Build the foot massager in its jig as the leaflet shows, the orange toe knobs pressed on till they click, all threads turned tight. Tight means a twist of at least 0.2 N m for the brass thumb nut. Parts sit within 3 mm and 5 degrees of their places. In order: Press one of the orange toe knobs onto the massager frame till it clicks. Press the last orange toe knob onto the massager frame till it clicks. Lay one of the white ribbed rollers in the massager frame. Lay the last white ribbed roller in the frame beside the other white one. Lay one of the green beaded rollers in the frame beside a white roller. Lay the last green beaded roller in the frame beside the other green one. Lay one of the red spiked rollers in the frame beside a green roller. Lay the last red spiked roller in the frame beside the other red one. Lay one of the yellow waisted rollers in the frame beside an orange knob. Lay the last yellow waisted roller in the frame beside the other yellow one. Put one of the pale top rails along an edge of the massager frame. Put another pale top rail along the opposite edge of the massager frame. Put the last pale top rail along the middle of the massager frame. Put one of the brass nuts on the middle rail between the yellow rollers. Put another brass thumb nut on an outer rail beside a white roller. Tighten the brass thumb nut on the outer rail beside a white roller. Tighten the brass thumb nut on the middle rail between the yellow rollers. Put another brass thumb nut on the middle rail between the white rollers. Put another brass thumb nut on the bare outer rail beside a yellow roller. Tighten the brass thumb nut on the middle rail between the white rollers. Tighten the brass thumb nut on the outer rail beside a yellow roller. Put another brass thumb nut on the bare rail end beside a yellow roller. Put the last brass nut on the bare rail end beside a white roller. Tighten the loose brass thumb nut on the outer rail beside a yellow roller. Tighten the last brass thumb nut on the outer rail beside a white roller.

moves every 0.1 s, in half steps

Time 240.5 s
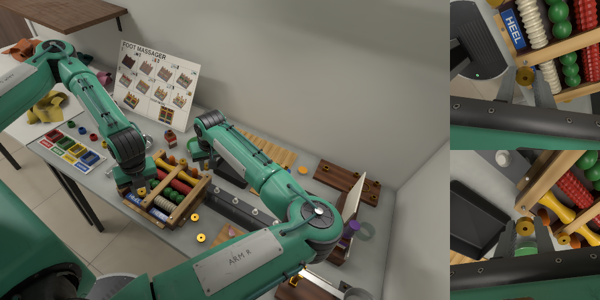C546 R494669384497599511405500468026e545607300 L445670357500600500589500546026e381597420

hold
hold
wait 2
R501498498
R503498497
hold
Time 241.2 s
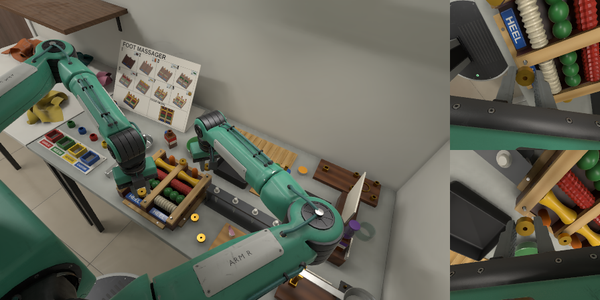C546 R495669384497599511405500468026e545607299 L445669357500600500589500546026e381597420

hold
hold
R496510499
R494520498
R497530497
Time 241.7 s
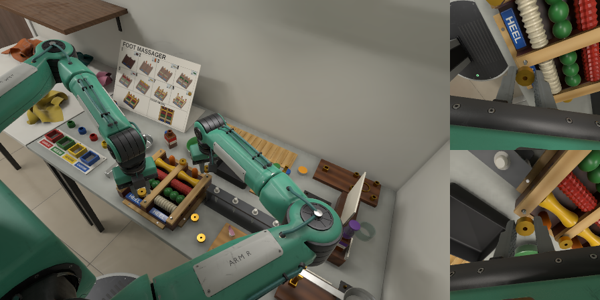C546 R494672384497599511405500468026e545609299 L445670357500600500589500546026e381597420

R498532499 L498500499
R498528499 L500510497
R498518499 L501520496
R498514499 L500528497
R498514499500508500500 L498532499
